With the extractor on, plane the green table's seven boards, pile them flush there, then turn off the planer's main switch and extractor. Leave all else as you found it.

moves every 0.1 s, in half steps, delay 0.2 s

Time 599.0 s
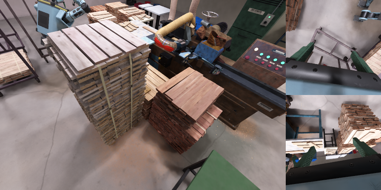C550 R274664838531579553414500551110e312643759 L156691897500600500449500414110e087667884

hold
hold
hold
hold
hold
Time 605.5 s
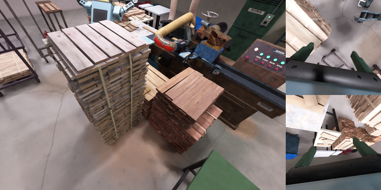C550 R424664943514579560403500522110e484644877 L293690963500600500478500403110e230667931

R587542464493482499500
R591544462493480499500
R591546462492480497500
R591546463492482497500
R590546464492482497500
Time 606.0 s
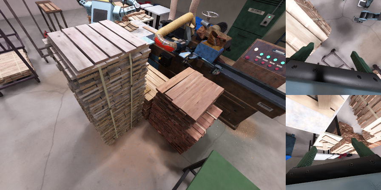C550 R445675934506582556400502507102e496662853 L293690963500600500478500403110e230667931

R591546462492482497500
R591544462492480497500
R591544462492480497500
R591546463490482498500
R591546463490482498500e489526449 Le498500501
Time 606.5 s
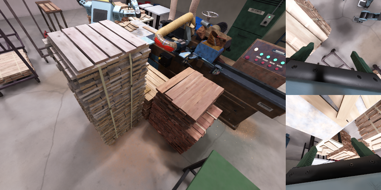C550 R470687924498586551401504489102e496673829 L293690963500600500478500403110e230667931

R591544462492480497500e488522456
R591544462492480497500e488516464
R591546462492480497500e490510476
R591546463492480497500e492510484
R591544463492482497500
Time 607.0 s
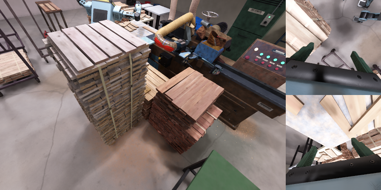C550 R495700914491590543404504471102e493678818 L293690963500600500478500403110e230667931

R591544463492482497500
R591546462492482497500
R591544462494480497500
R591544463493480495500
R591544463491480496500
